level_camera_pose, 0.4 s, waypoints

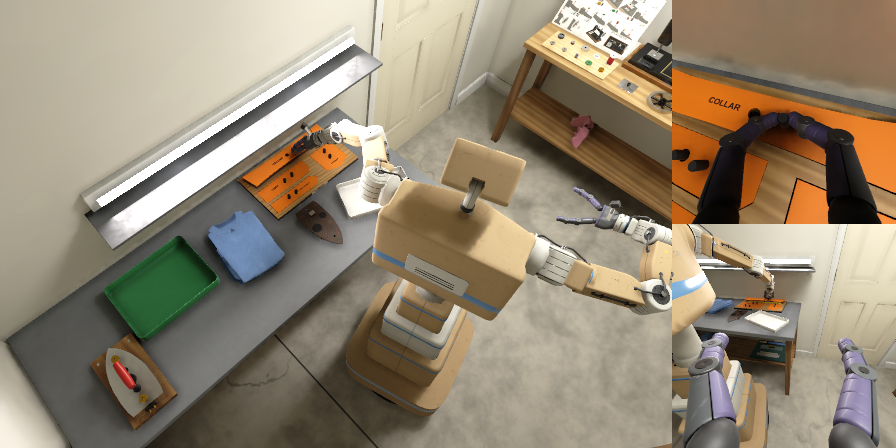R 774 1352 888, -81 17 57, 58 4 81, 126, tips 0 -74 146, 0 74 147. L -184 1627 1370, -70 66 27, 43 9 90, 7, tips 0 11 145, 0 -12 146. Base. Camera 1684, 0 86 52, 100 0 0
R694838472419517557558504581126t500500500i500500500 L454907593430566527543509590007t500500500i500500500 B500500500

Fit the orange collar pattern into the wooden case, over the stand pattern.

L454912593430566527543509590000t500479489i500532482
